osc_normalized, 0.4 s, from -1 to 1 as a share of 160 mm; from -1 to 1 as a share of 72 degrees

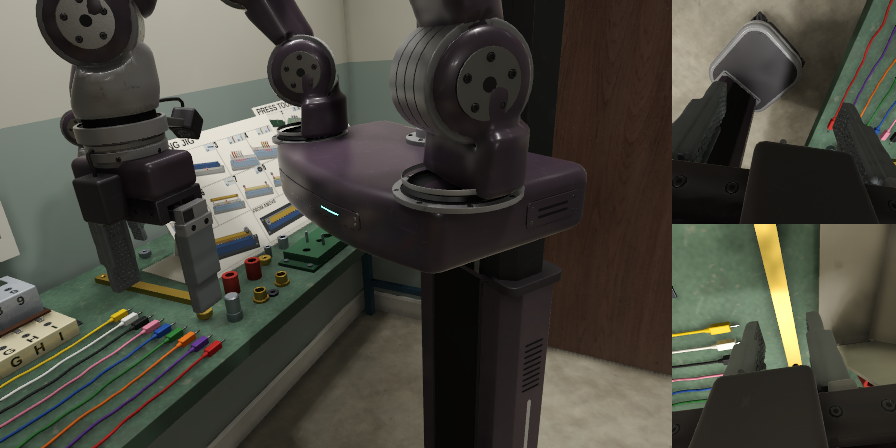R 377 -369 934, -8 -6 -100, -80 -59 10, 38. L 352 130 1062, -1 -1 -100, 59 -81 0, 94. Base. Camera 363 554 1263, -38 -85 -37, -89 44 -8

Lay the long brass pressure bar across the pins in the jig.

[-0.040, 0.015, -0.487, -0.006, 0.004, 0.000, 0.20, 0.003, 0.000, -0.001, 0.000, 0.000, 0.000, -1.00, 0.000, 0.000, 0.000]
